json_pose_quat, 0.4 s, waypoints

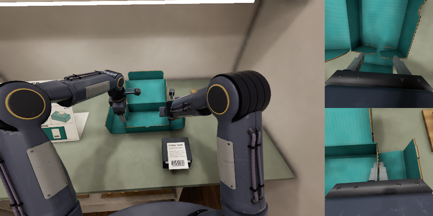R 595 -76 903, 63 3 -78, 4 -100 0, 2. L 561 154 951, 12 0 -99, -99 0 -12, 79. Base. Head -4 46. Camera 52 -5 1505, 69 -5 -72, -7 -100 0
{"right": {"position": [0.595, -0.076, 0.903], "rotation": [0.008, -0.942, -0.021, -0.335], "gripper": 0.002}, "left": {"position": [0.561, 0.154, 0.951], "rotation": [0.041, -0.707, 0.704, -0.044], "gripper": 0.079}, "base": [0.000, 0.000, 0.000], "head": [-0.068, 0.803]}

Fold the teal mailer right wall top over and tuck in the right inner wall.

{"right": {"position": [0.593, -0.075, 0.896], "rotation": [0.008, -0.945, -0.022, -0.328], "gripper": 0.004}, "left": {"position": [0.576, 0.155, 0.928], "rotation": [0.002, -0.711, 0.703, -0.005], "gripper": 0.080}}
